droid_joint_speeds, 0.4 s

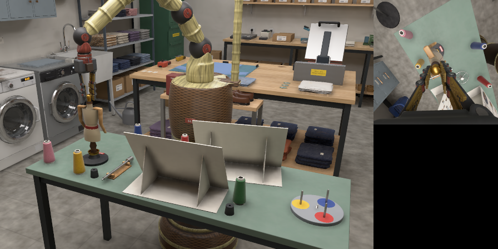R joints 38 33 10 86 0 52 -99, 547 -402 340, -1 1 -100, -87 49 1, 25. Torso joints 371. Base. Camera 1934 559 805, -89 -30 -35, -32 95 1

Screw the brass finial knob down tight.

[0.00, -0.01, 0.03, -0.02, 0.00, 0.01, 1.98, 0.88, 0.000, 0.000, 0.000, 0.000]
